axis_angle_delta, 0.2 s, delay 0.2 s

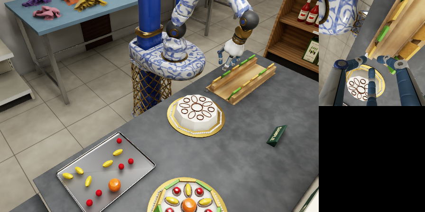R 414 -19 1005, -25 0 -97, 97 1 -25, 29, tips 0 -23 147, 20 11 147, -20 11 147. Base. Camera 931 -932 1675, -53 49 -69, 68 74 1

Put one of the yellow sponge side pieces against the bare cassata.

position: -0.1 -0.6 -4.7; rotation: -0.01 0.00 -1.00 0.5; gripper: 2.9; thumb: 0.0 0.0 0.0; index: 0.0 0.0 0.0; middle: 0.0 0.0 0.0
base: 0.0 0.0 0.0
